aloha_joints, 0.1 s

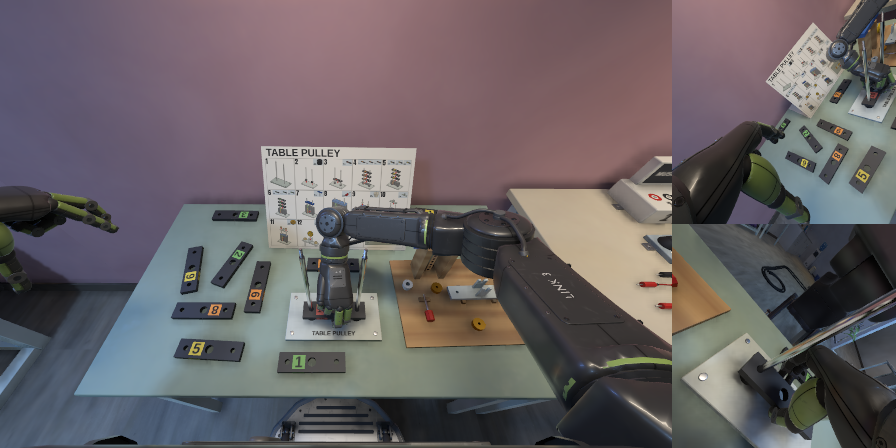R joints 71 9 -99 73 113 -91 -129, 342 0 45, -9 13 -99, -99 -15 7, 37, tips 14 17 124, 23 71 125, 6 68 126, -10 43 56, -22 42 51. L joints 99 108 -75 126 106 -74 -6, 312 397 331, 0 0 -100, -90 43 0, 96, tips 15 12 123, 24 -105 124, 6 -106 125, -10 -40 66, -21 -39 60. Torso joints 390. Base. Head 0 49. Camera 99 3 637, 66 0 -75, 0 -100 0
[1.727, 1.886, -1.310, 2.194, 1.849, -1.288, -0.106, 1.00, 0.015, 0.012, 0.123, 0.024, -0.105, 0.124, 0.006, -0.106, 0.125, -0.010, -0.040, 0.066, -0.021, -0.039, 0.060, 1.232, 0.157, -1.721, 1.282, 1.967, -1.588, -2.243, 0.39, 0.014, 0.017, 0.124, 0.023, 0.071, 0.125, 0.006, 0.068, 0.126, -0.010, 0.043, 0.056, -0.022, 0.042, 0.051, 0.390, 0.000, 0.000, 0.000, 0.001, 0.848]

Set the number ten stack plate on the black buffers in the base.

[1.727, 1.886, -1.310, 2.194, 1.849, -1.288, -0.106, 1.00, 0.015, 0.012, 0.123, 0.023, -0.106, 0.124, 0.006, -0.106, 0.125, -0.010, -0.040, 0.067, -0.021, -0.038, 0.061, 1.231, 0.157, -1.720, 1.281, 1.968, -1.588, -2.245, 0.53, 0.014, 0.009, 0.124, 0.023, 0.081, 0.125, 0.006, 0.082, 0.125, -0.010, 0.042, 0.058, -0.021, 0.041, 0.052, 0.390, 0.000, 0.000, 0.000, 0.002, 0.848]
